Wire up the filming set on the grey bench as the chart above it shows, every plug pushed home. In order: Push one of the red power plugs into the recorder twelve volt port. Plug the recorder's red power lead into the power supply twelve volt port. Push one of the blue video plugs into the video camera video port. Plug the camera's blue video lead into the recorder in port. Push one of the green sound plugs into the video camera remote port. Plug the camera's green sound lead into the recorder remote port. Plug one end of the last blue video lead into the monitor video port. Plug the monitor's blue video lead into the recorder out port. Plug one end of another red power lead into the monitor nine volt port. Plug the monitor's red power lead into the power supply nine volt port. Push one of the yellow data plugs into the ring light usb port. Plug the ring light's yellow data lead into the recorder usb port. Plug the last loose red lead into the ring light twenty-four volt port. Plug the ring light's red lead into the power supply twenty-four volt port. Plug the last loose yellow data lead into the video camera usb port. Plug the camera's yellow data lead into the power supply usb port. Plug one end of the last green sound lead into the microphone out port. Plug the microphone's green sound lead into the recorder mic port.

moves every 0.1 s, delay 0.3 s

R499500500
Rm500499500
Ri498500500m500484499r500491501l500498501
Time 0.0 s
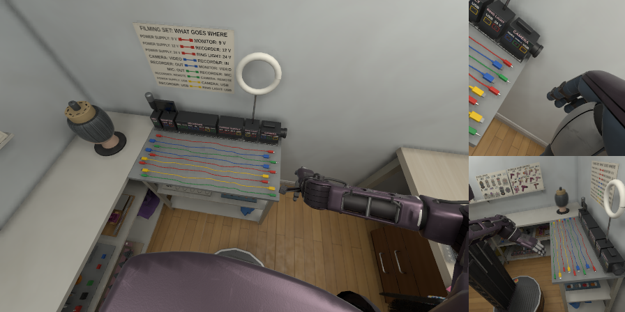C557 R561646318500600500526500597081t513490603i518589604m503590605r489590602l476588586e610575266 E516558

Ri496500500m500463488r500464495l502480506
Ri496500500m501453468r502447473l505455497
Ri497500500m502465463r502457456l506449473
Rm501485474l503469461
Rl502490471
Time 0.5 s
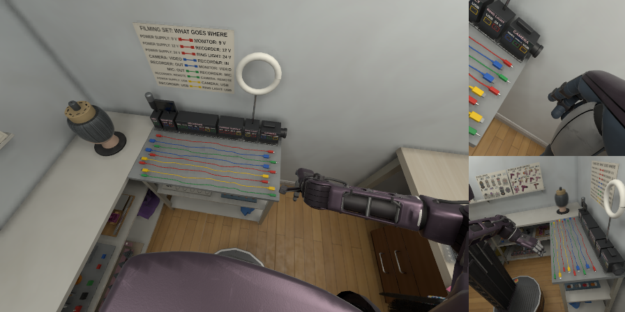C557 R561646319500600500526500597073t513490603i515589604m503561599r489564601l477575591e610575266 E516558

Rm500499495l500500487
Rt500501500i500499500m500500496r500501496l501500495
Rt500512501i500489501
Rt500515501i500485501
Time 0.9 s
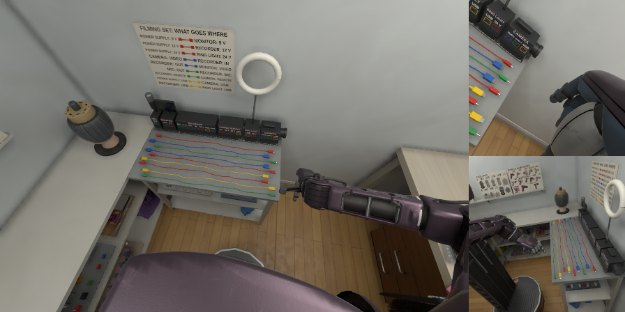C557 R561646319500600500526500597061t513489603i513589604m505537567r491533560l482533555e610575266 E516558

Rt500514501i500485501
Rt500512500i500487500r500500499
Rt500513500i500488500
Rt500512500i500488500
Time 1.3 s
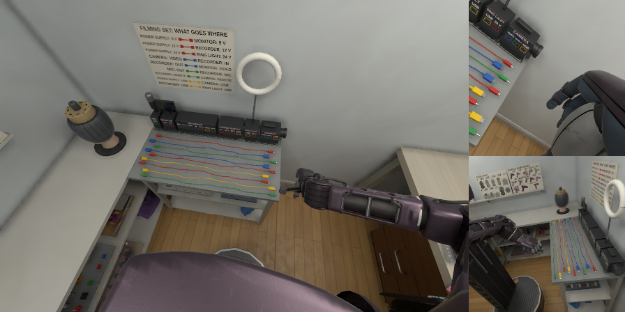C557 R561646319500600500526500597046t513499604i513578605m505537563r491534556l482533550e610575266 E516558

Rt500510500i500493500
Rt500507500i500495500
Rt500503500i500496500
Ri500498500
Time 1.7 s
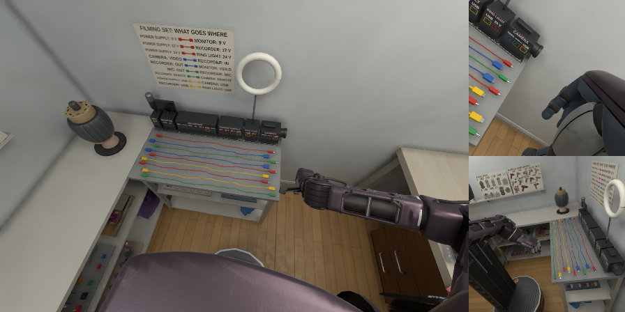C557 R561646319500600500526500597020t513516605i513561605m505537563r491534556l482533550e610575266 E516558

Rt501512497i501487497m500500498r500500499l500500499
Rt500502499i500498499m501500500r500501500l500501500
Rt499499500i499502500r500501500l500501500
Rt499495501m500500501r500500501l500500501
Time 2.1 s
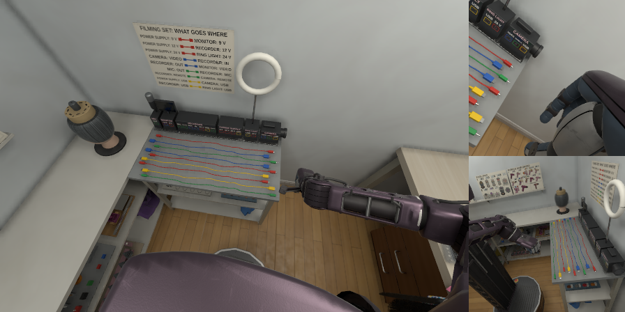C557 R561646319500600500526500597013t513521605i513557605m505537563r491534556l482533550e610575266 E516558

hold
hold
Rr500500499
hold
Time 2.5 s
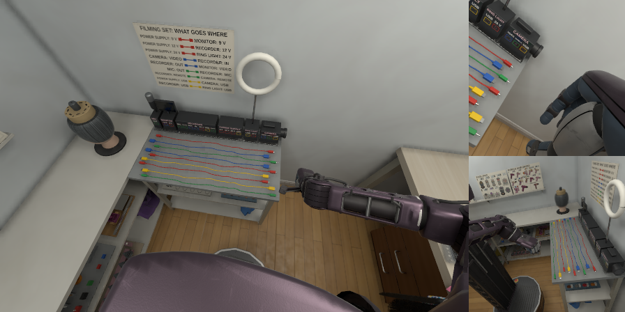C557 R561646319500600500526500597011t513523604i513556605m506537562r492534556l482533550e610575266 E516558

R498499499
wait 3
R498501500
R498505500e500506500
R499511500e500511500
R499516500e501517499
R499521500e500521499
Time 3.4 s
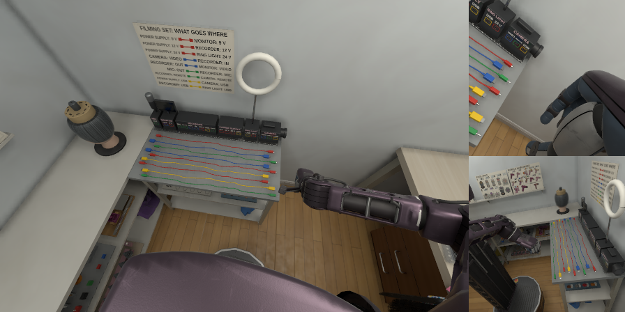C557 R561646318500600500526500597012t512522604i513556605m505537562r492534555l482533550e610575267 E516558

R499526499e499524499
R499525499e499523500
R499522499e500522500
R499522500e500522500
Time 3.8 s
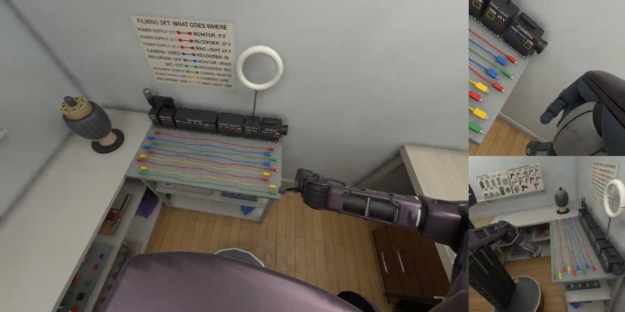C557 R561647318500600500526500597012t512522604i513556605m505537562r492534555l482533550e610576266 E516558

R499522500e500522499
R499521500e500521499
R499519500e500519500
R499518499e501519500
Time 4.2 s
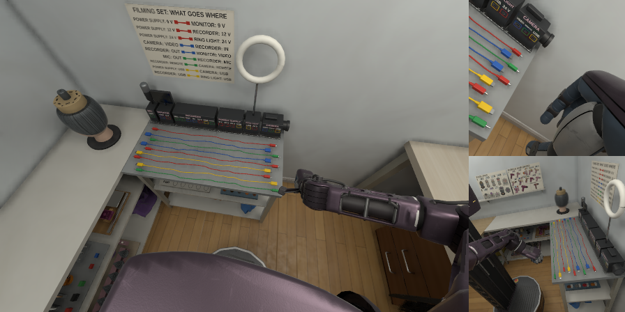C557 R561648318500600500526500597012t512522604i513556605m505537562r492534555l482533550e610575267 E516558

R498521500e500522500
R499522500e500523499
R499522500e500522499
R499519499e501520500
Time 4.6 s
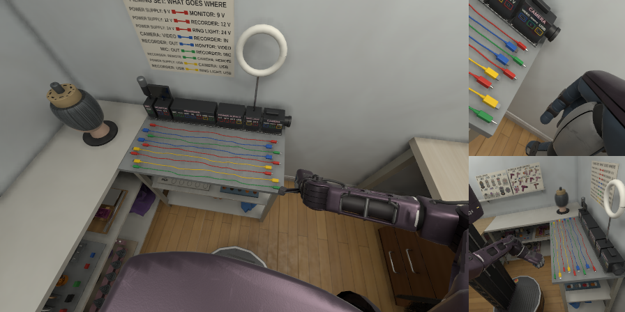C557 R561648318500600500526500597012t512522604i513556605m505537562r492534555l482533550e610575267 E516558

R499521499e500521500
R499520500e500521500
R499520500e500521500
R499521500e500522500
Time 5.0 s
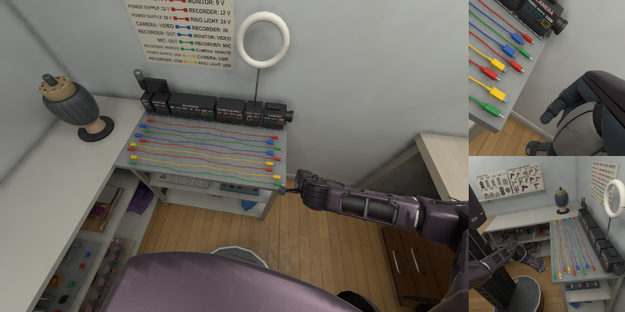C557 R561648318500600500526500597012t512522604i513556605m505537562r492534555l482533550e610576266 E516558

R499520500e501521499
R499516500e501519500
R499510499e502513500
R499505499
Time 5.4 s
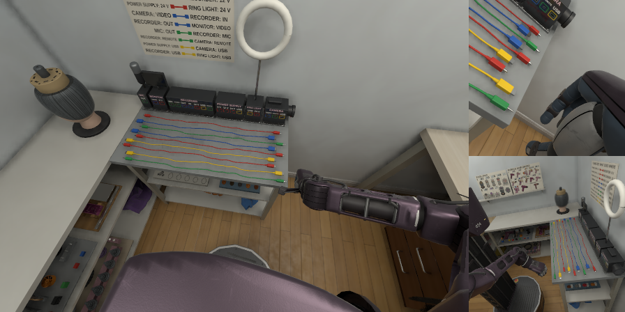C557 R561648318500600500526500597012t512522604i513556605m505537562r492534555l482533550e610575267 E516558

hold
hold
R499500500
hold
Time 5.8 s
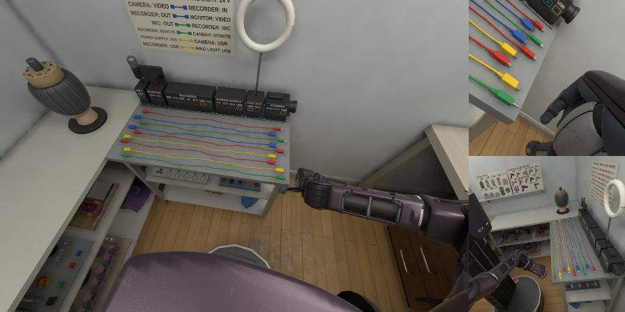C557 R561646318500600500526500597012t512522604i513556605m505537562r492534555l482533550e610575267 E516558

hold
B501501502
B504506509
B508513520
B512520531
B517528542
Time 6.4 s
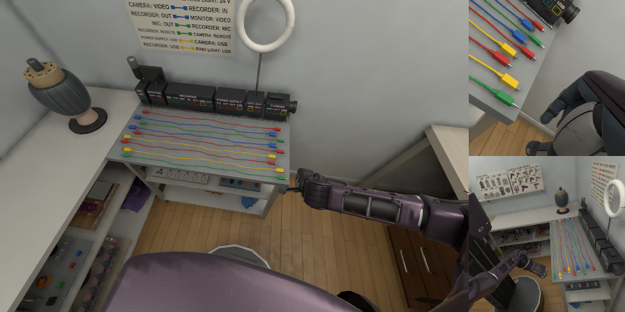C557 R561646318500600500526500597012t512522604i513556605m505537562r492534555l482533550e610575267 E516558

B521534551
B523539559
B525544566
B527548571
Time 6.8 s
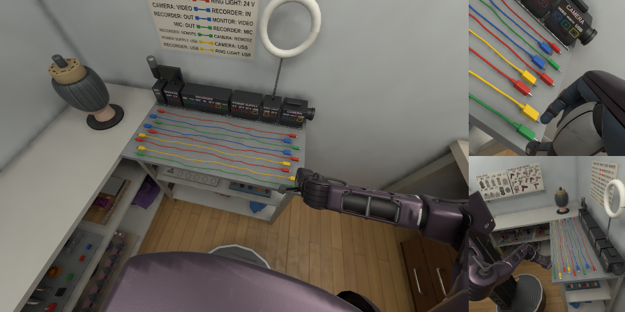C557 R560646319500600500525500597012t512522604i513556605m505537562r492534555l482533550e607575271 E516558

B528550575
B529552577
B529552578
B529552578
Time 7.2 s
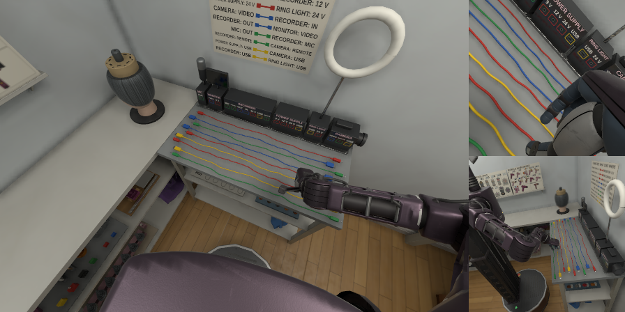C557 R560646319500600500526500597012t512522604i513556605m505537562r492534555l482533550e609575267 E516558

B528550575
B527547570
B524542564
B522538557
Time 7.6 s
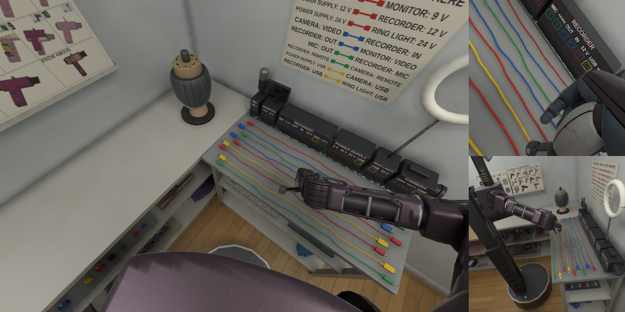C558 R560646318500600500526500597012t512522604i513556605m505537562r492534555l482533550e610575266 E516558

B519532548
B515525538
B511518529
B507511517
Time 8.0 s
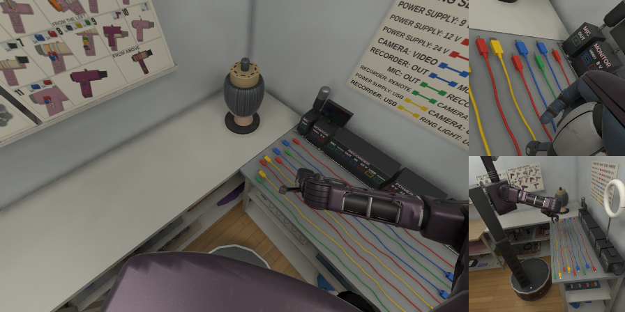C558 R561646318500600500526500597012t512522604i513556605m505537562r492534555l482533550e611575266 E516558

hold
hold
B500500500
E492499
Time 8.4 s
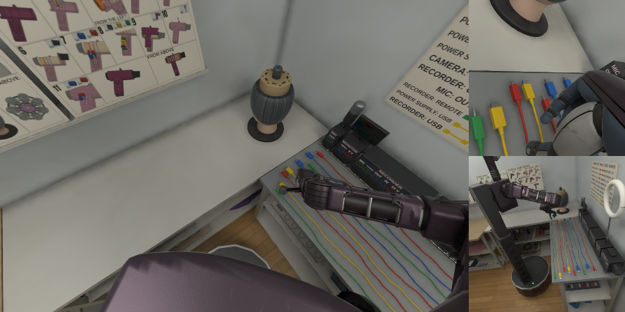C558 R561646318500600500526500597012t512522604i513556605m505537562r492534555l482533550e611575266 E516558

E471498
E441496
E409493
E381491
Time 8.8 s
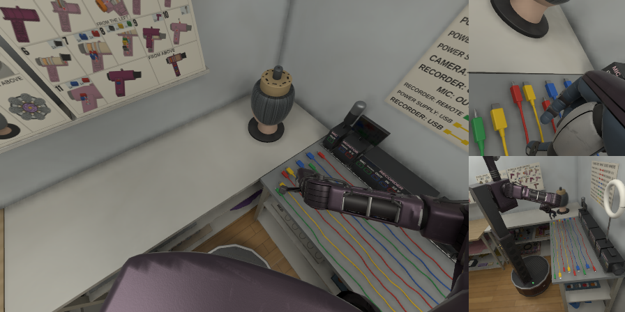C557 R560646319500600500525500597012t512522604i513556605m505537562r492534555l482533550e610575267 E515558

E361489
E350489
E350489
E360489
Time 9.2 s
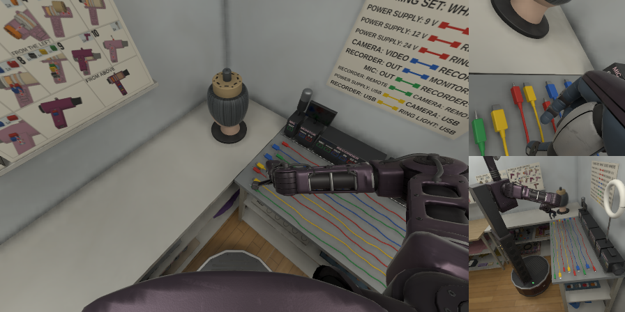C556 R537646329500600500499500600012t512522604i513556605m505537562r492534555l482533550e598575292 E500557

E381491
E409493
E443496
hold
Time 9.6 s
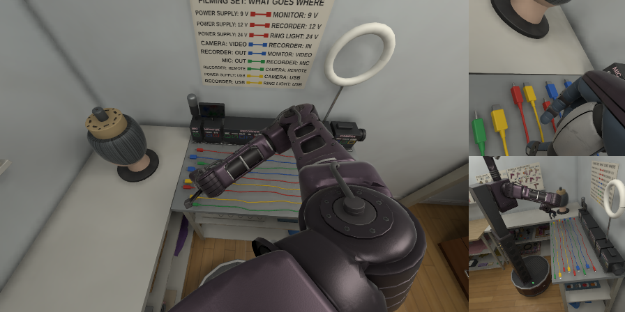C553 R468647324500600500434500575012t512522604i513556605m505537562r492534555l482533550e539576337 E459553

hold
hold
hold
hold
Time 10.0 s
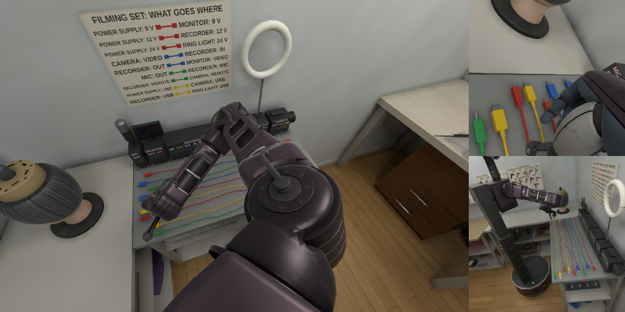C552 R443647306500600500413500550012t512522604i513556605m505537562r492534555l482533550e506576341 E441552

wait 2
R499499499
R495499498499500501500
R489497497497501503500e502506498
R483496496496502504500e502511496
R477494496495502506500e502514494
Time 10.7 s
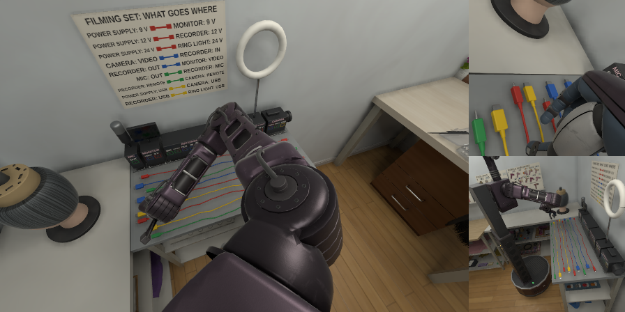C552 R442647306500600500413500549012t512522604i513556605m505537562r492534555l482533550e504576341 E441552

R472492497493503508500e502515493
R469490500491504509500e504517492
R468488504491506510500e505520490
R469487511490508511500e508522489
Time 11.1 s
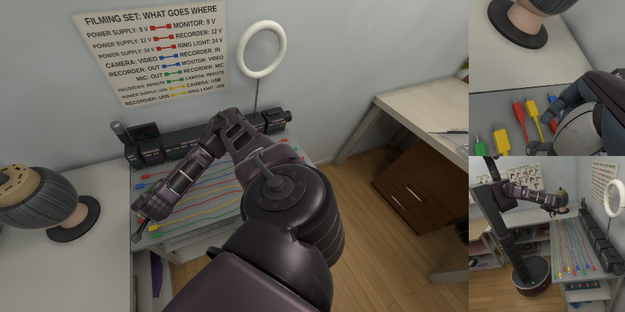C552 R435646304495600494414498551012t512522604i513556605m505537562r492534555l482533550e504580339 E441552

R471488518490509512500e510523488
R476489526490511512500e512524487
R482491534490513511500e514523486
R489494541491514511500e516523485
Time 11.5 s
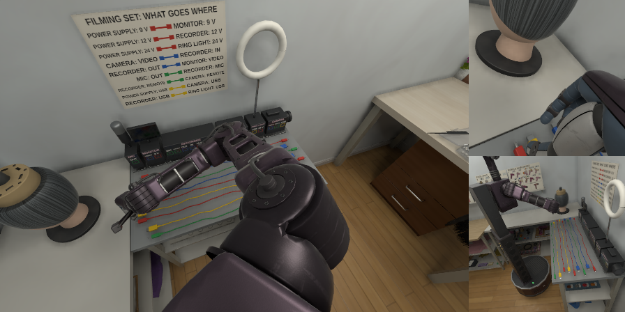C552 R423642305483597483418495557012t512522604i513556605m505537562r492534555l482533550e506588335 E441552

R498499547492515510500e517522484
R507503550492516509500e518520484
R514507551493517508500e519518484
R520510550495517507500e518516485
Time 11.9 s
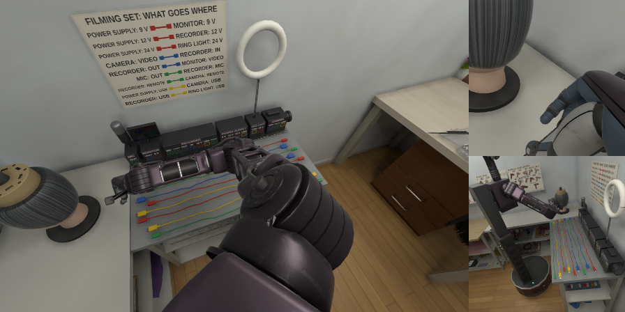C552 R412637319462588472431493572012t512522604i513556605m505537562r492534555l482533550e511597330 E441552

R525512546496515505500e517514486
R526512540497514504500e516512488
R525511532498512503500e513509489
R521509525499509502500e510507491
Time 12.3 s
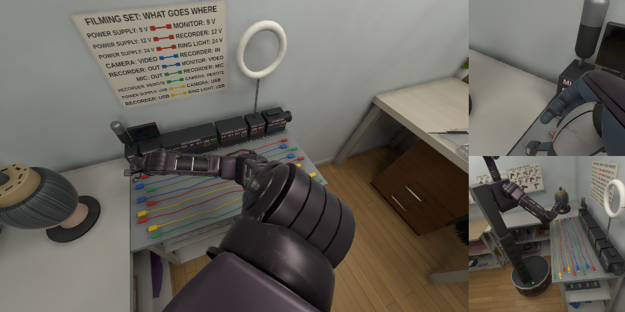C552 R416639341446580474450495587012t512522604i513556605m505537562r492534555l482533550e519605323 E441552

R514506516499506501500e506504494
R507503507
hold
hold
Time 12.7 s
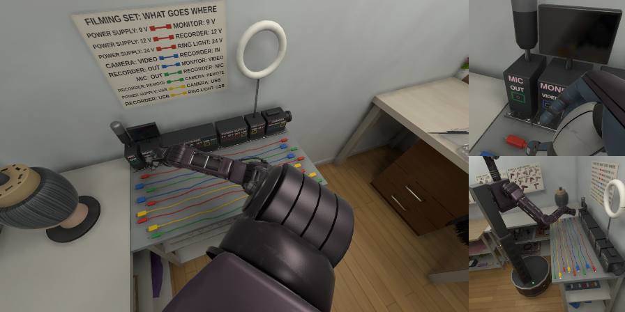C552 R425643354440577479464497593012t512522604i513556605m505537562r492534555l482533550e524608319 E441552

hold
R493506499
R485514499
R475522499
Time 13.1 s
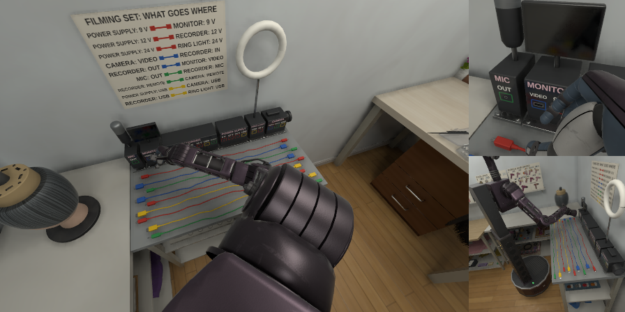C552 R428645358438576481468498595012t512522604i513556605m505537562r492534555l482533550e525609319 E441552

R470528500
R470530499
R474529499
R483525499
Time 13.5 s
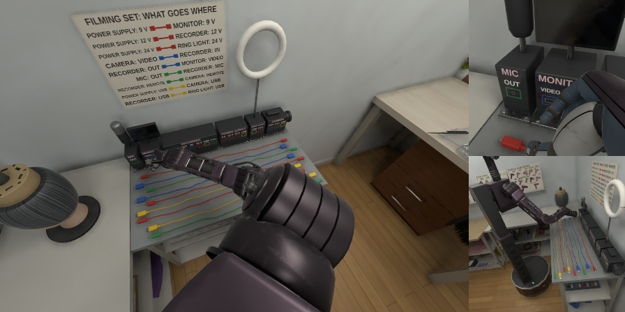C552 R420652358438576481468498595012t512522604i513556605m505537562r492534555l482533550e518610317 E441552

R492521499
R499516499
R500512499t500505500i500496500
R500507500
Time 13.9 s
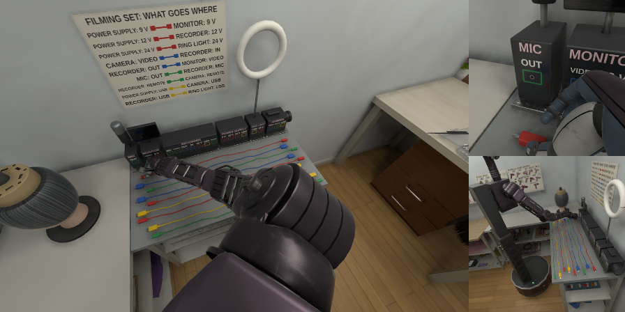C552 R411664358438576481468498595012t512522604i513556605m505537562r492534555l482533550e502609314 E441552

R500503500
Rt498504500i500496500
Rt498504500i500496500
Rt498505500i500496500
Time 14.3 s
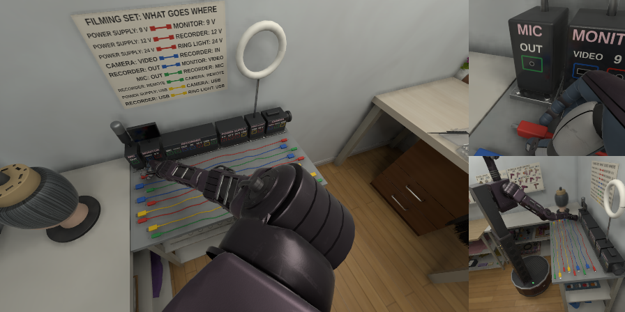C552 R410668358438576481468497595008t514525605i513553605m505537562r492534555l482533550e498608313 E441552

Rt498506499i501496500
Rt498503499i500499500
Rt498507498i501494498m500500499r500500499l500500499
Rt498510497i501492497m500500497r500500497l501500498
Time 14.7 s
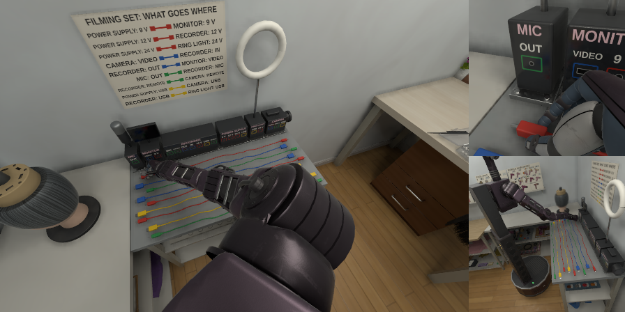C552 R410668358438576481468498595004t515526605i513550605m505537562r492534555l482533550e497608313 E441552

hold
Rt498511496i501492497m500500497l501500498
R500497498500501499500t499513496i502490497m500500497r500500498l501500498
R501487498t499513496i502489496r500500498
R503475496500505500500t500511497i502490497m500500497r500500498l500500498
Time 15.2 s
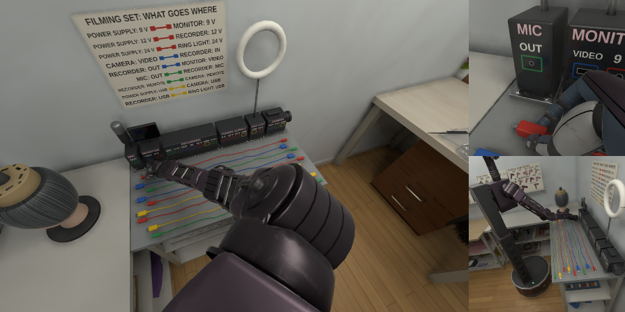C552 R410668358438576481468497595003t515527605i513549605m505537561r492534554l482533549e498608313 E441552

R508467492501511500500t500507498i501493498r500500498l500500498
R513464490501517500500t500506498i501494498m500500498e518520474
R516464491501520500500t500507498i501492497r500501499l500501499
R518468493500520500500t500509498i501491497m500500498r500501499l500501499
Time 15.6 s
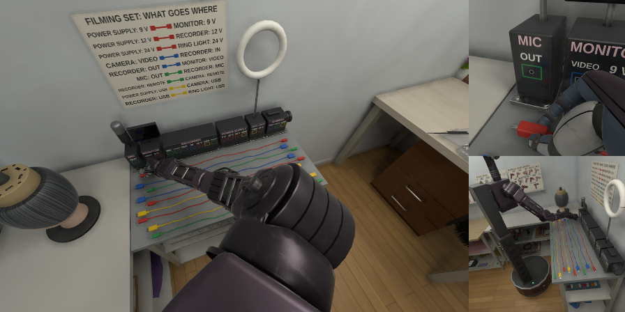C552 R411663357438577483471498596002t514529604i514549605m505537557r492534551l483533547e502610311 E441552

R520474495500520500500t501510497i501490497m500501498r500501499l500501499e506509482
R524481498500521501500t501512496i501489496r500501498l500501499e508506488
R528487502500521500500t501513496i502488496l500501499e509506490
R531493505500520500500t501512496i502488495m500500499l500501499e511504495
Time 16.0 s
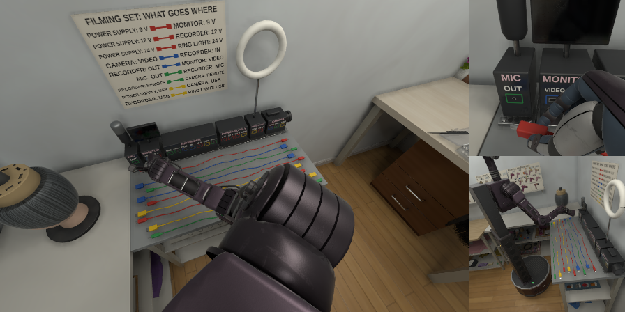C552 R418648355436577500496498600003t514528605i514549605m505537555r492534549l482534545e507617301 E441552

R533498507500520500500r499501499e512503496
R536501509501520500500l500500499
R536502510501520499500
R535502510500520499500
